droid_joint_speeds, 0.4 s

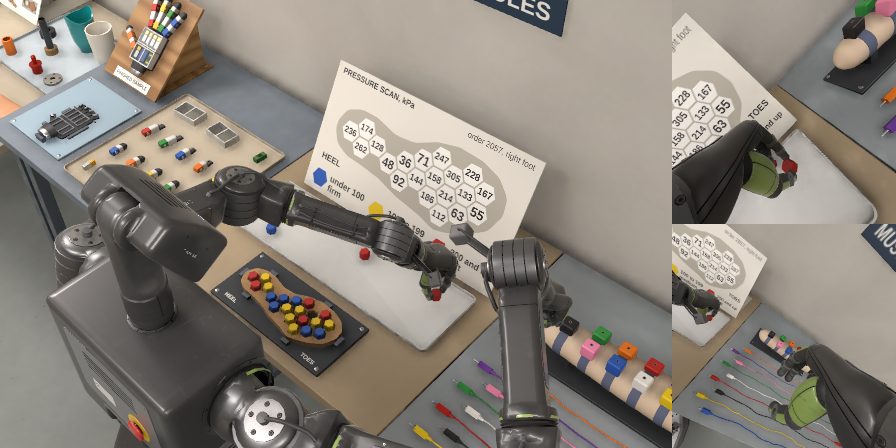R joints 109 73 -79 112 -90 94 -139, 423 -333 359, -18 3 -98, 98 -2 -18, 38, tips 15 21 124, 24 73 125, 6 73 125, -10 40 66, -21 39 59. L joints 75 6 -95 67 46 -58 64, 595 -50 64, -2 0 -100, -98 19 2, 7, tips 15 -31 125, 15 -62 126, 7 -44 69, -10 -41 61, -22 -40 55. Torso joints 468. Base. Camera -285 -708 1373, 48 51 -71, 70 -71 -4

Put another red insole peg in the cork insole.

[0.00, 0.00, 0.00, 0.00, 0.00, 0.00, -0.01, 0.61, 0.000, 0.000, 0.000, 0.000, 0.000, 0.000, 0.000, 0.000, 0.000, 0.000, 0.000, 0.000, 0.000, 0.000, 0.000, 0.00, 0.54, 0.01, 0.90, -0.01, -0.41, 0.37, 1.00, 0.000, 0.000, 0.000, 0.000, 0.000, 0.000, 0.000, 0.000, 0.000, 0.000, 0.000, 0.000, 0.000, 0.000, 0.000, -0.001, 0.000, 0.000, 0.000]
